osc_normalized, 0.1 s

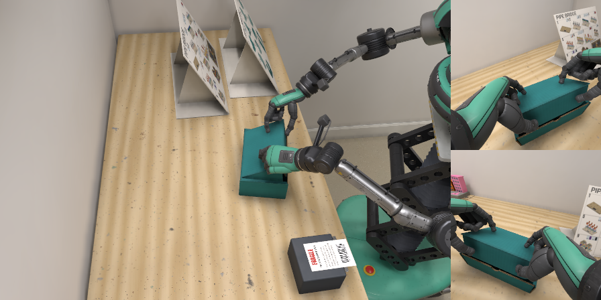R 534 112 123, 2 48 -87, 98 16 11, 28, tips 15 17 124, 15 76 125, 6 44 66, -10 41 59, -22 40 53. L 522 233 120, 12 -49 -86, -99 -7 -10, 42, tips 15 -7 124, 15 -86 125, 6 -43 74, -10 -40 66, -22 -39 60. Base. Camera 499 1038 1001, 14 -67 -73, -97 -23 2

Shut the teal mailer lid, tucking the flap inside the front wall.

[0.006, 0.000, -0.007, 0.000, 0.000, 0.000, 0.73, -0.005, -0.013, 0.005, 0.000, 0.006, 0.004, 0.000, -0.001, 0.009, 0.001, -0.002, 0.006, 0.000, 0.000, 0.000, 0.004, -0.001, -0.004, 0.004, -0.014, 0.000, 0.11, 0.000, 0.000, 0.000, 0.000, 0.000, 0.000, 0.000, 0.000, 0.000, 0.000, 0.000, 0.000, 0.000, 0.000, 0.000, 0.000, 0.000, 0.000]
